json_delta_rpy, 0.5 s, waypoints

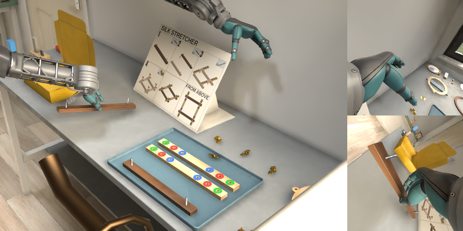R -79 -12 865, -1 43 -90, -98 17 9, 21, tips 15 29 124, 21 67 125, 4 64 125, -12 60 122. L 338 320 1104, 64 -32 -69, -49 -87 -5, 96, tips 15 12 123, 21 -106 124, 4 -106 125, -13 -107 122. Base. Camera 1094 -665 1599, -65 57 -51, 66 75 0

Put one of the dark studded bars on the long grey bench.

{"right": {"position": {"x": -53.7, "y": 32.9, "z": -34.8}, "rotation": {"roll": 7.0, "pitch": -0.6, "yaw": 9.4}, "grip": 0.07, "thumb": {"thumb_x": 1.7, "thumb_y": 15.8, "thumb_z": -4.2}, "index": {"index_x": -0.7, "index_y": -10.5, "index_z": -2.9}, "middle": {"middle_x": 0.1, "middle_y": -4.9, "middle_z": -1.5}, "ring": {"ring_x": 0.0, "ring_y": -0.1, "ring_z": 0.0}}, "left": {"position": {"x": 0.2, "y": 0.1, "z": 0.1}}}
